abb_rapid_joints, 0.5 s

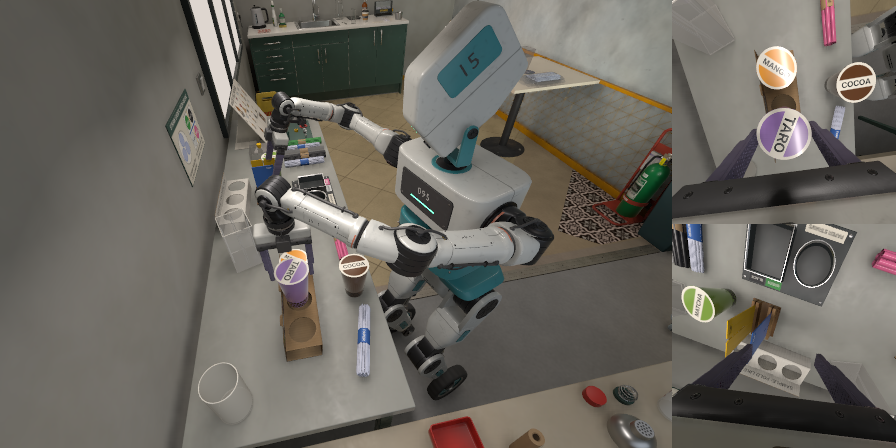R joints 119 88 -95 100 -99 100 15, 418 -559 224, 27 -18 -94, 13 98 -15, 115. L joints 104 -6 -84 45 97 -103 -55, 540 -30 221, 0 0 -100, -95 30 0, 92. Torso joints 328. Base. Camera 644 498 862, -31 -67 -68, -89 46 -5
T_ROB_R: MoveAbsJ [119.4,88.4,-94.8,99.5,-98.6,100.1,14.6], vmax, fine, tool0;
T_ROB_R: g_MoveTo 114.5;
T_ROB_L: MoveAbsJ [104.4,-5.9,-84.3,45.2,97.3,-103.1,-54.8], vmax, fine, tool0;
T_ROB_L: g_MoveTo 91.9;
Set_torso [328.2];
Set_base [0.0,0.0,0.0];

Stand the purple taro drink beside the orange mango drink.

T_ROB_R: MoveAbsJ [117.7,93.4,-91.7,83.8,-108.9,95.3,18.5], vmax, fine, tool0;
T_ROB_L: MoveAbsJ [103.4,-7.5,-86.0,46.0,98.0,-100.6,-52.6], vmax, fine, tool0;
T_ROB_L: g_MoveTo 86.1;
Set_torso [329.2];
Set_base [-0.1,0.1,0.0];
